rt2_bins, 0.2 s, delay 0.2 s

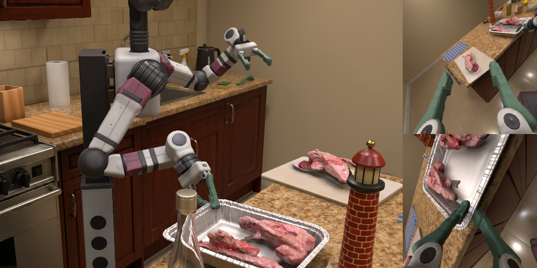R 213 -484 44, 36 -70 -62, -58 36 -73, 3. L 500 104 343, 24 -90 -37, -97 -20 -14, 77. Camera -26 -1603 590, 17 94 -29, 98 -18 2

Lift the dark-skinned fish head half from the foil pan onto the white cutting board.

0 128 131 128 128 128 139 255 128 128 128 128 128 128 58
